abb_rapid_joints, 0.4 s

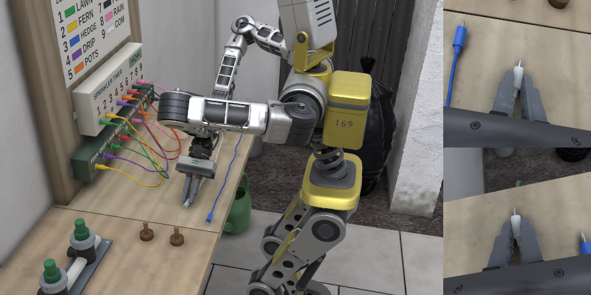R joints 99 29 -131 116 -105 99 -6, 360 -270 16, 6 -70 -71, -100 -8 0, 11. L joints 101 19 -132 116 -96 96 2, 339 231 16, 4 71 -71, 100 -6 0, 11. Torso joints 411. Base. Camera -68 1314 909, 23 -82 -53, -96 -27 0
T_ROB_R: MoveAbsJ [99.4,29.0,-130.8,116.2,-104.7,98.7,-5.9], vmax, fine, tool0;
T_ROB_R: g_MoveTo 11.4;
T_ROB_L: MoveAbsJ [101.3,19.3,-132.2,116.4,-96.3,96.0,1.7], vmax, fine, tool0;
T_ROB_L: g_MoveTo 11.2;
Set_torso [410.7];
Set_base [0.0,0.0,0.0];

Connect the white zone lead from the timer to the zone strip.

T_ROB_R: MoveAbsJ [108.2,29.7,-129.1,124.9,-106.9,100.1,-8.6], vmax, fine, tool0;
T_ROB_R: g_MoveTo 0.5;
T_ROB_L: MoveAbsJ [108.1,15.5,-127.2,121.8,-94.2,99.0,0.2], vmax, fine, tool0;
T_ROB_L: g_MoveTo 0.4;
Set_torso [412.1];
Set_base [0.1,0.0,0.0];
